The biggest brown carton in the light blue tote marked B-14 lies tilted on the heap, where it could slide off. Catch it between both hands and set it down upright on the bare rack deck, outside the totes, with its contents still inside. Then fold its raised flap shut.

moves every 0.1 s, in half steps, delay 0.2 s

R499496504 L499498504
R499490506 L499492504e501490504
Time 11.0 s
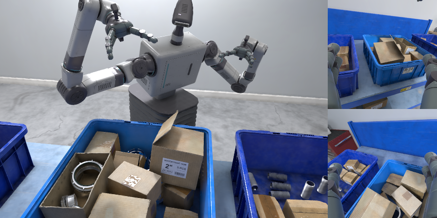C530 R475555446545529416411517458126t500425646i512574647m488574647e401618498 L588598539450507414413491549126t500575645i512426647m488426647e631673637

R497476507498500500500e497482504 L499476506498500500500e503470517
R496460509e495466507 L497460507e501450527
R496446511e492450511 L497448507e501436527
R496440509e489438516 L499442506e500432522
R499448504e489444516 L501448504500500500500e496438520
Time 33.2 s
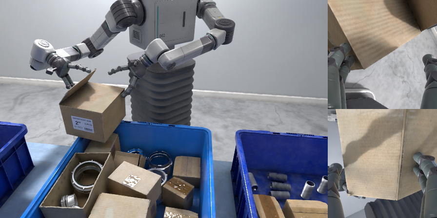C530 R411613503578551463450586513115t500425646i512556652m488559651e400605610 L451618510424563486446451568113t500575646i512443652m488448653e576571567

R513496498509496496500i500496501m500488501 L506508522472512527500i500512501m500496499
R513496496511496498500i500501500m500492501 L504512521473512525500i500508501m500491499
R513496496511496498500i500504500m500495501 L504514521473512525500i500504501m500487498
R513496496511496498500i500506499m500497501 L504516521473512525500i500501500m500483496
R513498496510496500500i500507498m500497500 L507516518473510523500i500497499m500484495
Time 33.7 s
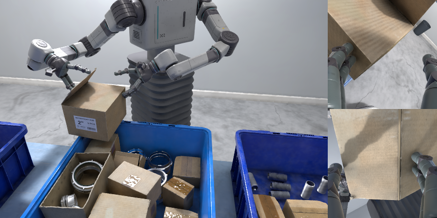C530 R412614502579554471449584520117t500425646i512558652m488561651e395602607 L455621514411542481462458582114t500575646i512445652m488443652e584594579

R513498494510496500500i500507498m500497500 L508518514473508523500i500494499
R511498494510496500500i500507498m500497500 L510520512475508524500i500493498m500494497
R509498496510498500500i500507498m500498501 L508516510480506519500i500492498
R509498498508498502500i500506498m500498501 L507510505485504513500i500492497
Ri500505498m500499500 L506504503i500491497m500499500
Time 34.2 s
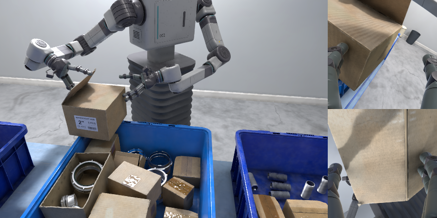C530 R413614501579558479447581525126t500425645i512569649m488568649e390599603 L456625518404520481475471592126t500575645i512435650m488427647e578616596

Rm500500499 L506502501497500504500
Rm500501500
Rm500502500 L502498500
Rm500503500
Li500499500
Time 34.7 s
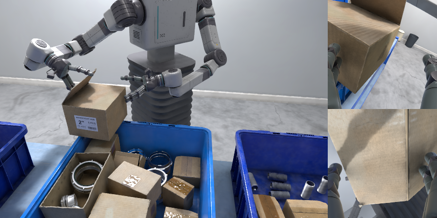C530 R414614501578559480446580526126t500425645i512574647m488570648e390599602 L457626518403516481477474594126t500575645i512427647m488426647e576618599

R500498500m500502499
R502498498m500502499 L502498500
hold
hold
hold
R501498504500496500500 L498498508500498500500
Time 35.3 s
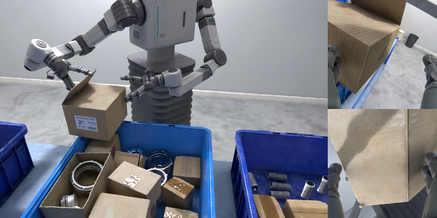C530 R414614500579559480447580526126t500425645i512574647m488573647e390599602 L457626518403516481477474594126t500575645i512426647m488426647e576618599

R500498508500492500500 L497498516500494500500
R502498513500488500500 L495498526502490500500
R504498513500488500500 L492496531502488500500
R506498509500490500500 L492498529502492500500
R511498506 L492498521502496500500
R514498503 L490498510
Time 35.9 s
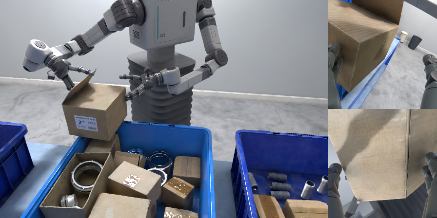C530 R414614503580559486445580522126t500425645i512574647m488573647e388598600 L455626523405516474470473592126t500575645i512426647m488426647e580620603

R514498501 L489498506
R516498501 L487498506
R518498499i500498501 L483498505i500503501
R520500500i500496501m500497501 L481498504m500504501
R520500500i500494502m500494502 L479498502i500506502m500506502
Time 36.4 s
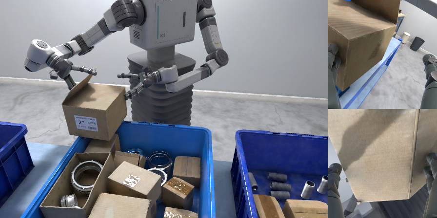C530 R417614503579559487444580521126t500425645i512578645m488577645e388598600 L453626525406516472468472591126t500575645i512422645m488422645e579620602

R522502500i500491504m500492503 L475498501i500508503m500508503
R524502501i500489505m500490504 L473498503i500510504m500510505
R526502501i500486506m500488505 L471498505i500512505m500512506
R528502501i500483507m500485506 L468498506i500515506m500515507
R528502501i500480508m500483507 L468498506i500518508m500519508
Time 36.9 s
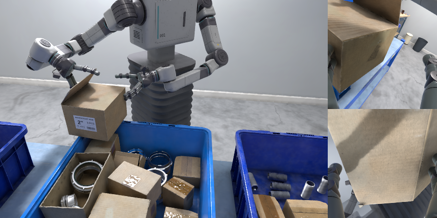C530 R419614503578562488442578521126t500425645i512583642m488582642e388598600 L451626524407517469465473590126t500575645i512418643m488418642e579619601

R526504501i500477510m500480509 L470498508i500521509m500522509
Ri500474511m500477510 Li500523510m500524510
Ri500471511m500475510 Li500526510m500527511
Ri500468512m500472511 Li500528510m500529511
R522502500499500484500i500466512m500471511 Li500530510m500531511
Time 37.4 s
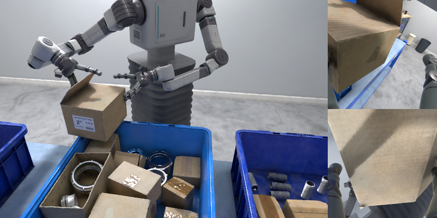C530 R421614503576564488439577521126t500425645i512586641m488585642e388597601 L450626524408517466462473589126t500575645i512415642m488415641e579618600

R524502501i500464512m500469511 L471498513i500531510m500533511
Ri500463511m500468510 Li500532510m500534511
Ri500461511m500466510 Li500533510m500535510
Ri500459511m500465510 Li500534510m500536510
Ri500458511m500464510 Li500535510m500537510
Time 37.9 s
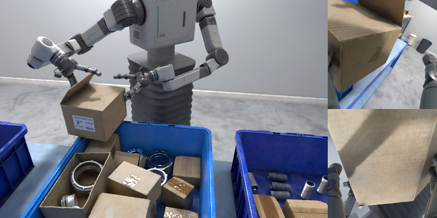C530 R420614503576564489439576522126t500425646i512583642m488582643e388597600 L450626523408517465461474588126t500575646i512419643m488418643e579618600

R528496501i500457511m500463510 L466492518i500535510m500537510
R528490501i500455511m500462510 L466488520i500535510m500538510
R528480503i500454511m500461510 L463478521i500536509m500538509
R527468505497502483500i500452511m500460510 L463464521501522504500m500538509
R527462507i500451510m500459509 L461452521i500536508m500538508e472490474
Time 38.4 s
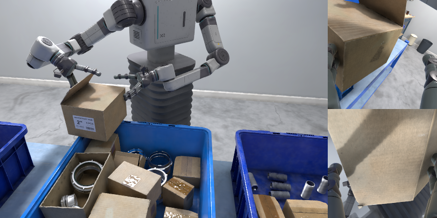C530 R420614503576564489439576522126t500425646i512581643m488580644e388597601 L451626523408518464461473588126t500575646i512423646m488423645e580618600

R527458507i500450510m500458509 L461446521e471488472
R529464506499502482500i500450509m500459508 L459450523497524506500i500537508m500537508e465496479
R529472506m500459508 L459458521m500537508e458506488
R530482504i500451508m500459508 L457468520i500537508e450518496
Ri500450508 Li500538508e447524502
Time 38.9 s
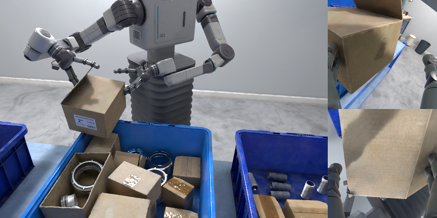C530 R419606504575565488438575522126t500425646i512578645m488576645e386594600 L451619523408518465461471587126t500575646i512424646m488426646e585611594

Rm500459508
Ri500451507 L458480518i500539508
Rm500459508 Li500539507
Rm500458508
R532496504 L457476520i500539507
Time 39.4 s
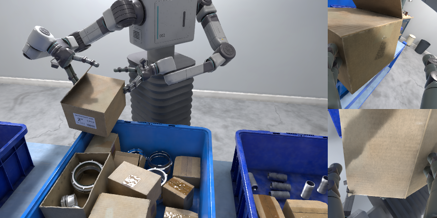C530 R418604504575565489438575522126t500425646i512577646m488575646e385594600 L451618523408519465461471588126t500575646i512424646m488426646e586609592

R531494506496504481500i500452507 L455470522i500539507m500535507
R531490508 L455464524497524506500m500534507
R528486512498504481500 L452458527497526506500
R521486520498506481500 L447454533497528506500
R515486529498508481500 L441454542499530506500
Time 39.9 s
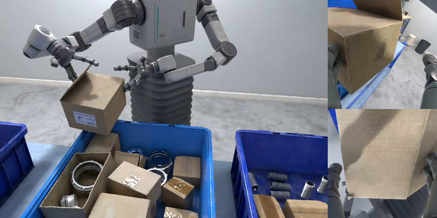C530 R418603505575565487438575522126t500425646i512576646m488574646e386594601 L451615524408518466461472588126t500575646i512426646m488427647e587607591

R506488542498510481500 L435462553499532506500m500533507
R498490553496512481500m500458508 L429470562498534508500
R493492558496512481500 L426478569500534508500
R490494561496514481500 L423484573500536508500m500533508
R488498561496514481500m500457508 L421488572501538506500
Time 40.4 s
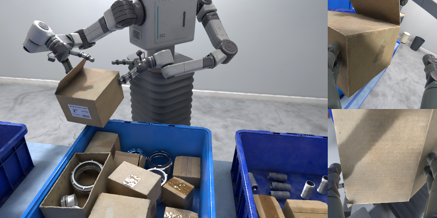C530 R412601514574565482440575527126t500425646i512576646m488575646e390593610 L446610531405518473469474591126t500575646i512427647m488427647e587603588

R489500559496514481500 L423490573500538508500
R489500559496514481500 L425490573498538508500
R489502557496514481500 L425492573498538508500
R494502550495512483500m500456508 L428492566497536507500
R500502541495510483500 L433494560497534507500
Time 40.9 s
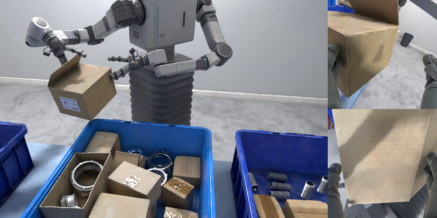C530 R400602530572565474444576533126t500425646i512576646m488575646e400591624 L437610544403517485480474594126t500575646i512427647m488426647e581608589

R509502528493508482500 L443492552497532506500
R518500514 L451488545497530506500i500537506
R526500503
Rm500456507 L462488529i500536506m500533507
hold
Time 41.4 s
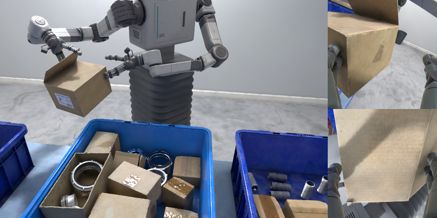C530 R393603540570565470446576536126t500425646i512576646m488575646e407589631 L431612551402517491487474596126t500575646i512427647m488426647e576610590

R532496490493502482500m500455507
hold
hold
Lm500532507
hold
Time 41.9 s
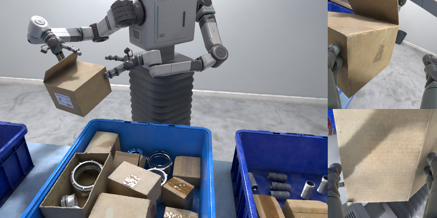C530 R393603540570565470446576537126t500425646i512576646m488575646e407589631 L431612551402517491487474596126t500575646i512427647m488427647e576611590

R534502492 L464490528i500535506
R534512492e517538495 L464500528m500531507e445542512
R534526490e518552493 L464514528498524508500e446558508
R534538490493502482500m500455507e518564491 L464530528i500534507e448572506
R535546488e520566492 L464536526e447576508
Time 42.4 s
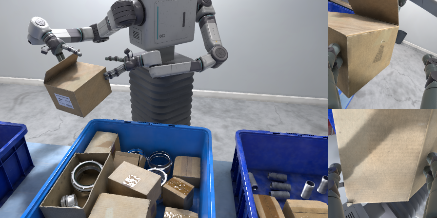C530 R393605541570565470446576537126t500425646i512576646m488575646e407589631 L431614551402517491487474596126t500575646i512427647m488427647e576612590

R534548490e522566492 L464538526e445576510
R534544490493502482500e522564492 L464534528e446574508
R532540492e520562492 L464528530i500535507e448570504
R532538492e520560492 L464524530m500532508e449568502
R532540492m500454507e522562492 L464528528e449570502
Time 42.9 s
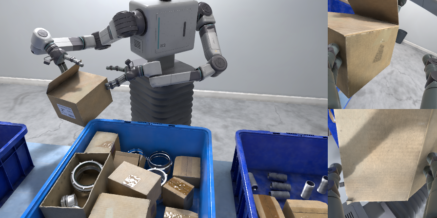C530 R394618540570565470446575537126t500425646i512576646m488575646e409600630 L431627551402516491487473595126t500575646i512425646m488426646e576625589

R532538492e522560492 L464526526e449570502
R532542492e522562492 L464530528e448572504
R532542492e522562490 L464528528e449572502
R532540492e522560490 L464528528i500536507e451572503
R532540492e522560490 L464528528m500533508e451572503
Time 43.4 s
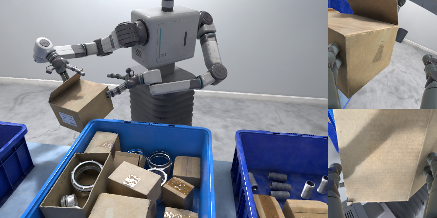C530 R393629540570565470446575537126t500425646i512576646m488575646e411610629 L431638551402516492488474596126t500575646i512425646m488425646e577636586

R532538494e524560490 L464528528e451572503
R532536494e522560490 L462524527e451570501
R532530494e522556490 L462518527e452566495
R532518492e518548491 L464506530e452556497
hold
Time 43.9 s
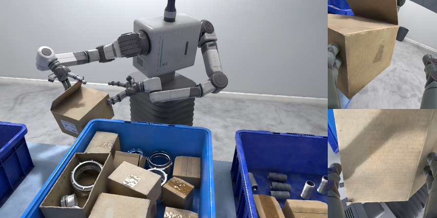C530 R394641540570565470446575537126t500425646i512576646m488575646e414621627 L431650550402515492488476596126t500575646i512425646m488425646e579649580

R530498494 Li500537507m500534508
L461484531507522503500
hold
Li500537506
Rm500453507
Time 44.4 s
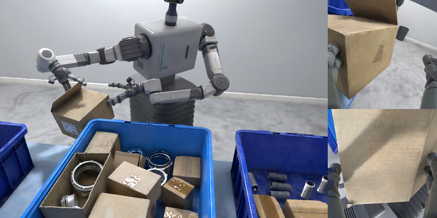C530 R393642540570565470446575537126t500425646i512576646m488575646e414623627 L431650551402516492489478597126t500575646i512425646m488425646e580649577

hold
hold
Le446536524
Lm500535508e451522509
Li500537507e458508498
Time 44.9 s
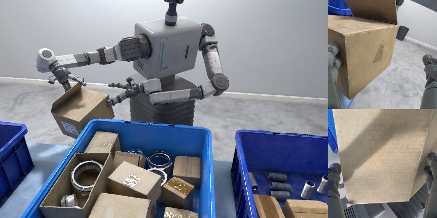C530 R393642540570565470446575537126t500425646i512576646m488575646e414623627 L431650551402516492489478597126t500575646i512426646m488425646e580648577

R532498492 Le458508496
Li500537507e457516502
Le456522508
R530502492 L462488529e454536518
R530508492 L460494527e452556529
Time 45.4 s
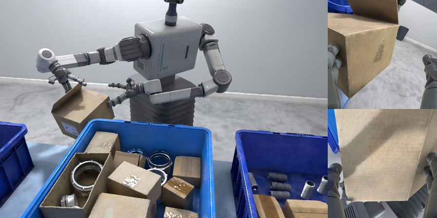C530 R394642540570565470446575537126t500425646i512576646m488575646e414623627 L431651550402517492487473596126t500575646i512426646m488426646e582640571

R529516489 L460506527e445576544
R527524485 L459518525e441584554
R526532483 L457528520e436584557
R526538483491502482500 L455530520e435576553
R526538481489500484500 L456526518497524506500m500534508e434562544
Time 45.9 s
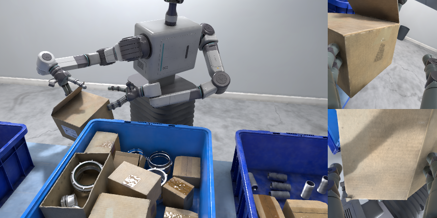C530 R393646539570565470446575537126t500425646i512576646m488575646e414624626 L430656549402517491487474596126t500575646i512426646m488426647e580643573

R526538481 L454524518497522504500
R528538481489500486500 L454522518497522504500
R530536479487500485500m500454506 L456520516498522502500
R535532478487498485500 L463516513498520502500i500538508m500533507
R537528477487498485500 L465512512498518500500
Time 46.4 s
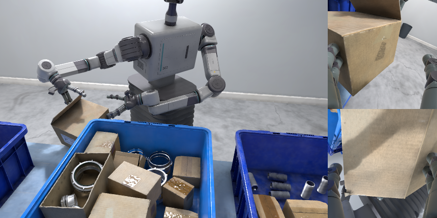C530 R392656536569565469444576535126t500425646i512576646m488574646e414628624 L428668546402519490485473595126t500575646i512426646m488427647e576652579

R537524477485498485500 L467512512500518500500m500532507
R537522479485498485500 L468510510500518500500
R534520480487498485500m500456506 L467510512500520498500i500537507
R534518482487498485500m500457506 L467508512500520498500i500536507m500530506
R532516482489496486500 L468506510500518500500i500535507
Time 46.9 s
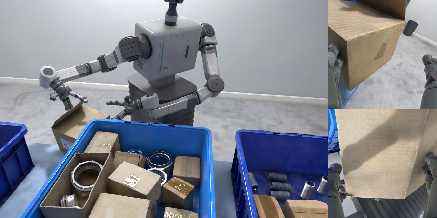C530 R393664533568565466442576528126t500425646i512573647m488572647e416633622 L429676542404525486479473594126t500575646i512428647m488428648e575652579

R530512481490496486500m500458506 L465502512502518500500m500528506
R526508481491498484500 L467498512i500533506m500527505
R526504483i500456506m500459506 L469496512i500531506m500525505
R524502482 L469494512i500530506
R524500482m500460506 L471492513i500528506m500522504
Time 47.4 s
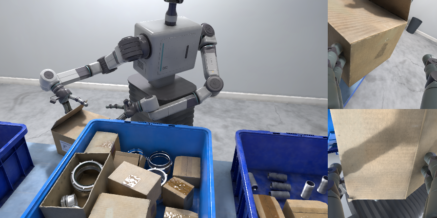C530 R392667531568565465440576525126t500425646i512573647m488572647e416635621 L429679539405527485477473594126t500575646i512431648m488432649e573652579

R524500482i500457506 L471490511i500527506m500521504
R524498482i500458506m500461506 L474490509i500525506m500519504
R524496482 L473490511i500523505m500517503
R523496484i500459506m500462506 L473490511i500522505m500515503
R523496486m500463506 L476490510i500521505m500514503
